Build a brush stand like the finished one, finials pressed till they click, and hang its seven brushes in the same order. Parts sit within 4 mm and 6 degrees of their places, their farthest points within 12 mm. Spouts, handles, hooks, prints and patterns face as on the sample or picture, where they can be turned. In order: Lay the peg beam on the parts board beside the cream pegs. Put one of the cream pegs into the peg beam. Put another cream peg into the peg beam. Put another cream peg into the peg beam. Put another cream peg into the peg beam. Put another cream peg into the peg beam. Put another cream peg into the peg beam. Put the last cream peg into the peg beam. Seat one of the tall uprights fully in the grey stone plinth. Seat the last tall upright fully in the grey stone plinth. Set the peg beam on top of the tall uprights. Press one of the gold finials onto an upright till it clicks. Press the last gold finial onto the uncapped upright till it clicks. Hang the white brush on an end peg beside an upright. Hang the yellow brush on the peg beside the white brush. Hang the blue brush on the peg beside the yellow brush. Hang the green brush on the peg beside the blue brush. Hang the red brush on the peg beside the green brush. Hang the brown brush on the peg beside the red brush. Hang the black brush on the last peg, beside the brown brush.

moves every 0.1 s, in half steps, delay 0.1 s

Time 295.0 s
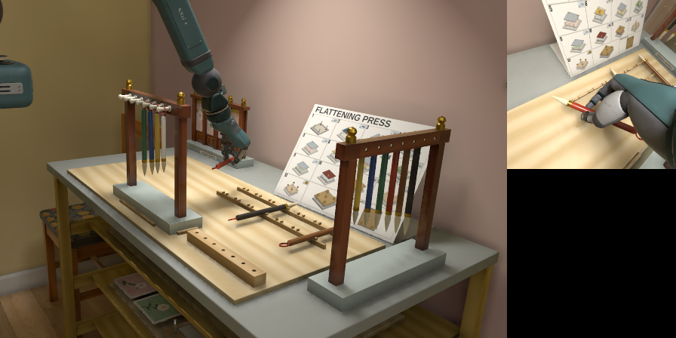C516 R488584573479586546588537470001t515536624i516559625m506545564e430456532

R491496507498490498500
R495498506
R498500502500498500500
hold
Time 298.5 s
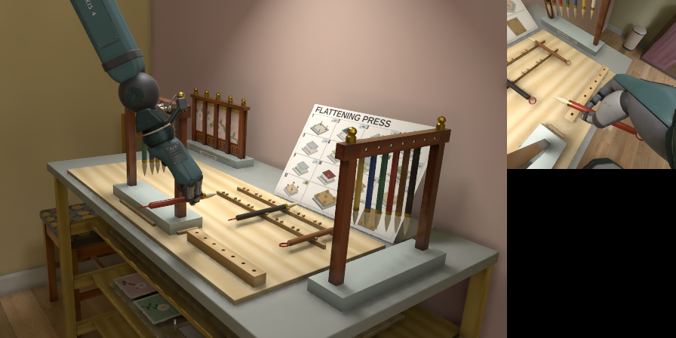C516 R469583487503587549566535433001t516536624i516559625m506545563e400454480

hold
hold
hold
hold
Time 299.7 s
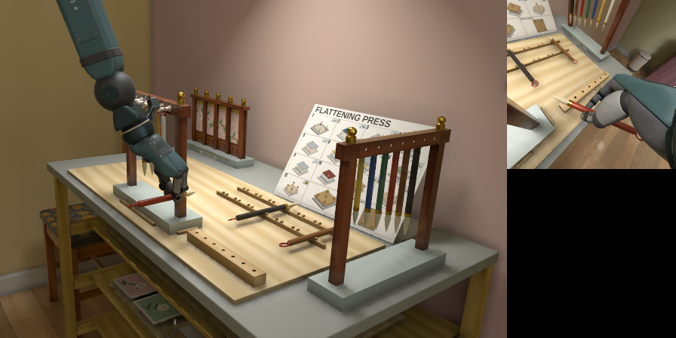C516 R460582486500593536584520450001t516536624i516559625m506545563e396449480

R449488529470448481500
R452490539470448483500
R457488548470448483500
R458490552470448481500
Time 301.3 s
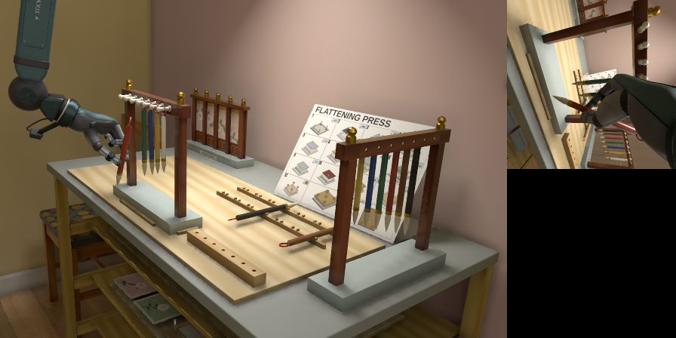C516 R426573521561576479552482583001t516536624i516559625m506545563e390448509

R466496555471460465500
R474496556473464467500
R487496553479470472500
R501496544486480480500
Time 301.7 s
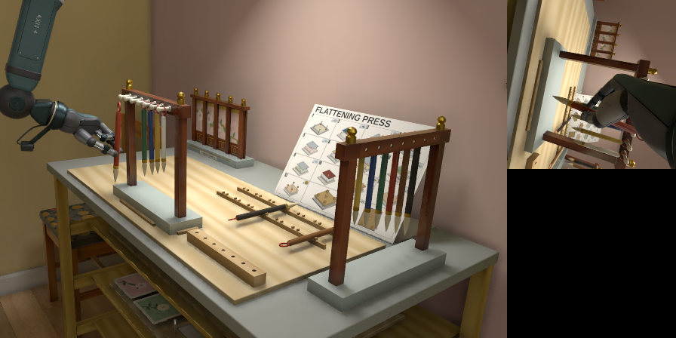C516 R421571532582555485522492597001t516536624i516559625m506545563e389454520

R513498533493488489500
R516500522
R513500513
hold
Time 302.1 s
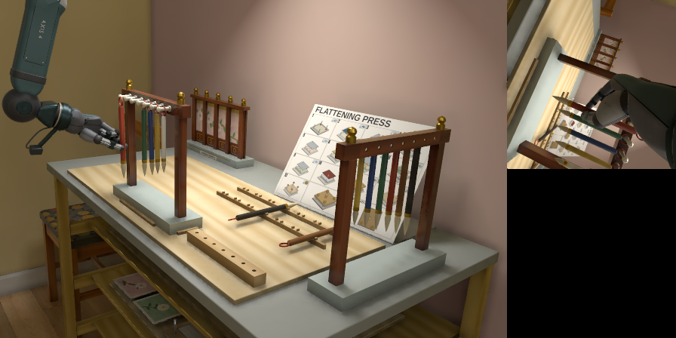C516 R423570540588546490512497599001t516536624i516559625m506545563e388456524

R502500502
hold
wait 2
R508498505498500500500
R515498510496498502500
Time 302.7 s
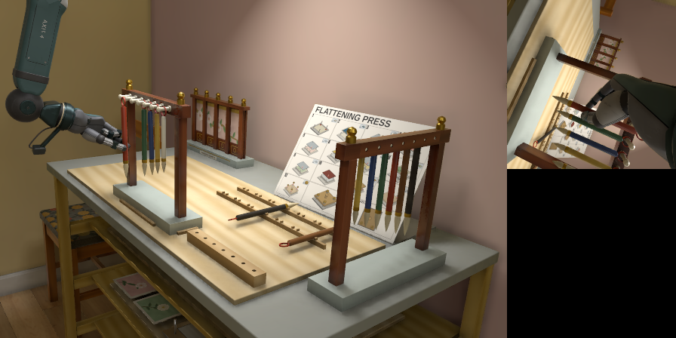C516 R423570541588546491512497599001t516536624i516559625m506545563e387456525

R517498512
R515498510
R513500509
R513500509
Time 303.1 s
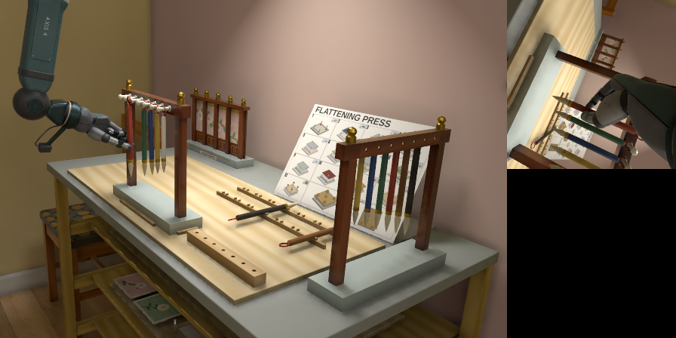C516 R426570543588546490511499599001t516536624i516559625m506545563e387454524

R513502511
R515504512
R511504507
R506502503
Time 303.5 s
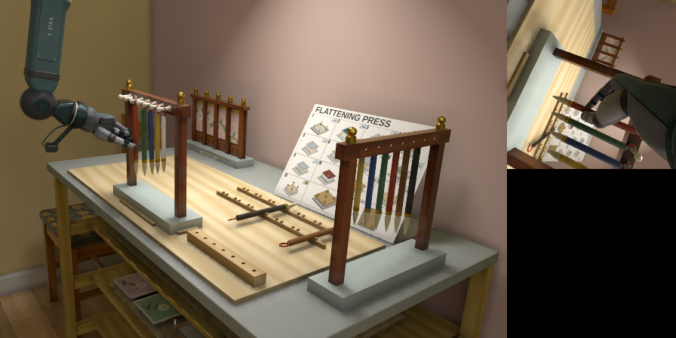C516 R429571545588546490511499599001t516536624i516559625m506545563e387455524

hold
hold
R498502498
R498504498t502508498i501492498
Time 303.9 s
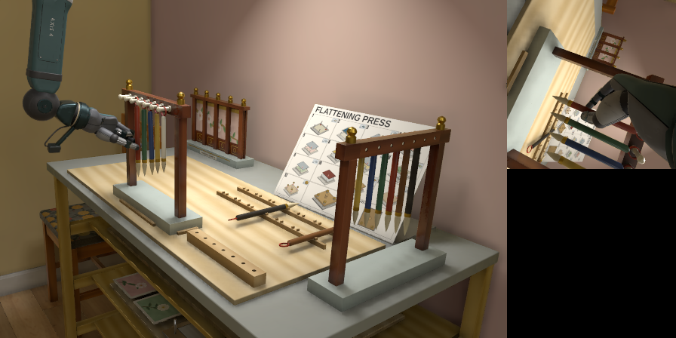C516 R430571545588546490511499599001t516536624i516559625m506545563e387455524

R500504498t500503499i500497499
R500504500t500499500i500501500
R500502500500500500500t500497500i500503500
Rt500497500i500503500
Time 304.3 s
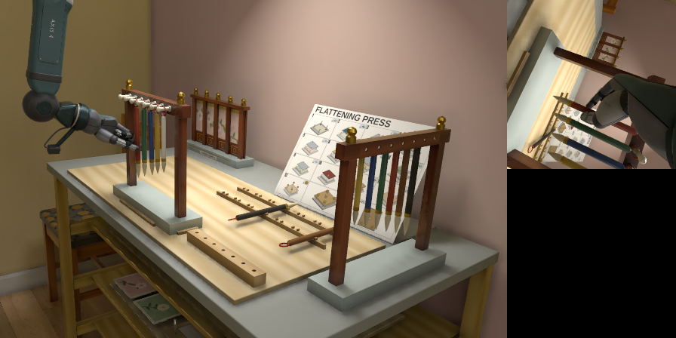C516 R430572545588546490511499599003t515535624i516560625m506545563e387456524

R500500498
Rt500497500m500499503
Rm500500504
Rt500498500i500501500m500499508
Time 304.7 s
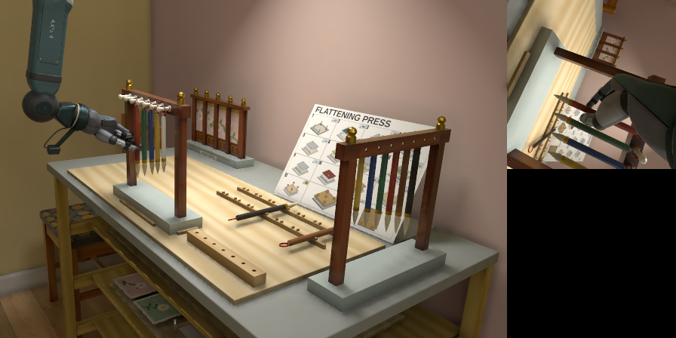C516 R430572545588546490512499599007t515531624i516563625m506544564e387456524

hold
Ri499501500m500501504
Rm500500502
R490500501500498500500m500500502
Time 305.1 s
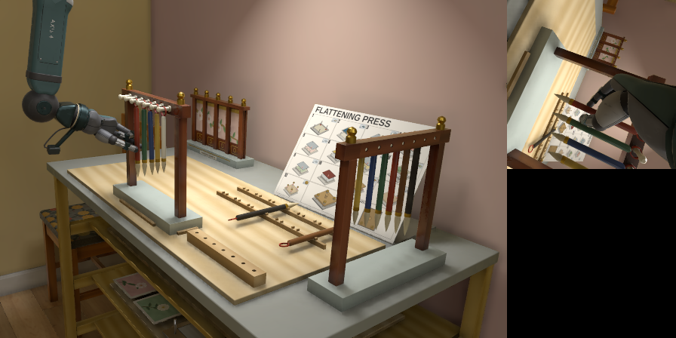C516 R430572545588546490512499599009t515530624i516564625m506544571e387456524

R472500503500496500500m500499503
R456486498501498510500m500500502
R447464489501502526500m500500502
R458440478500512540500
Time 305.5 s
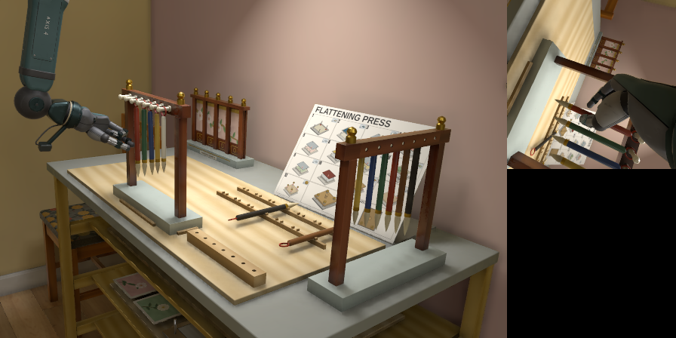C516 R424570545586550492510499599009t515530624i515564625m506543573e386454525

R479426466501522548500
R498416458505532551500
R507412452507540549500
R517410453511544545500
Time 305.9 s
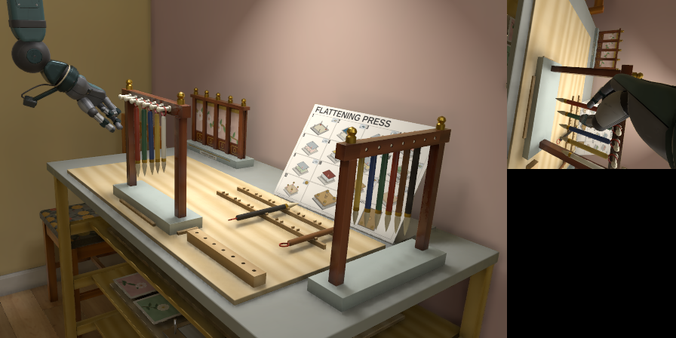C516 R419556537562576481527503596009t515530624i515564625m506543574e370429512

R529412457514546540500
R546416464516550536500
R561426472517552534500
R576438480519552530500
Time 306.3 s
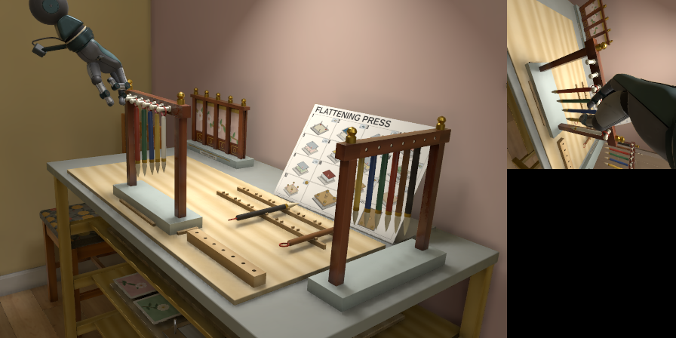C516 R424539530531592474556504583009t515530624i515564625m506543574e352415497

R588454487517552528500
R597470494517552528500
R605480497517552528500
R607492497517552526500
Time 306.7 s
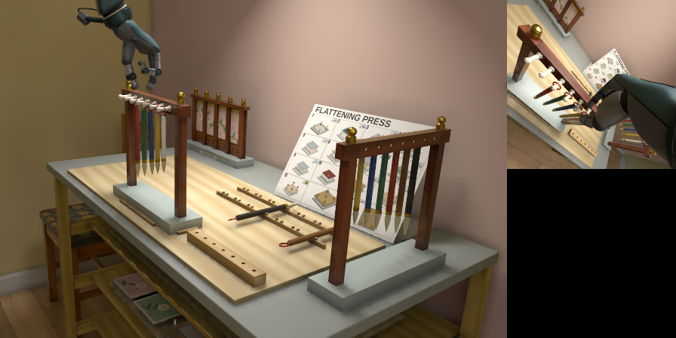C516 R441530528502598481581510558009t515530624i515564625m506543574e356416495

R607504499516552524500
R605520497516552522500
R601536494516552520500
R590554487514554520500
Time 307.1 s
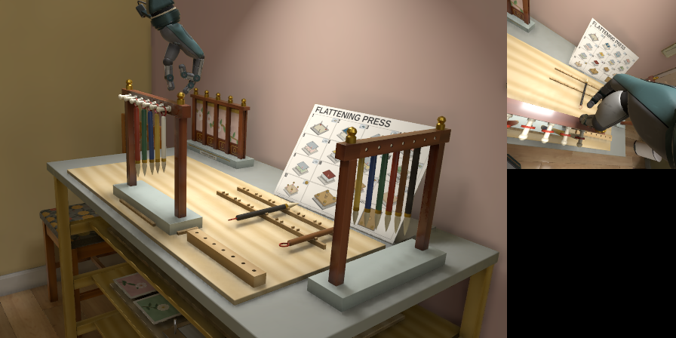C516 R462532529479598496594521526009t515530624i515564625m506543574e373426497

R578568480514554518500
R565574476513550513500
R551574477511544511500
R536562480509536509500
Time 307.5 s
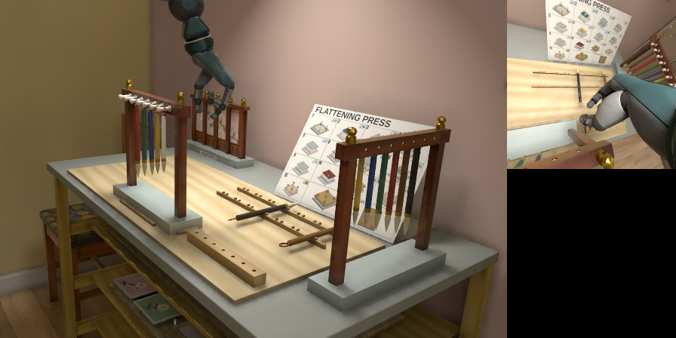C516 R477546526468594515594533493009t515530624i515564625m506543574e390442498

R526546485506526505500
R515530487504518502500
R509518493502510500500
R504510496502506500500
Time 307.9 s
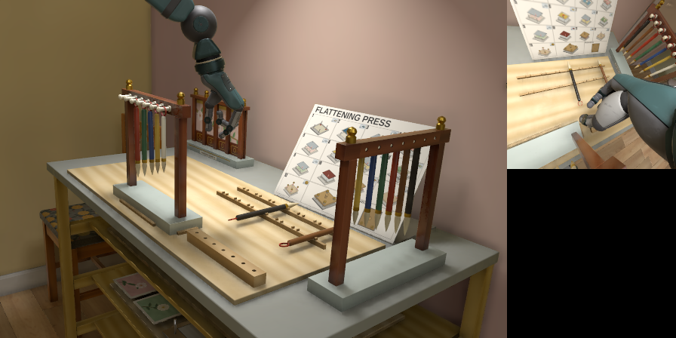C516 R482555523468591524590538478009t515530624i515564625m506543574e396452498

R502504498
hold
hold
hold
B505500498
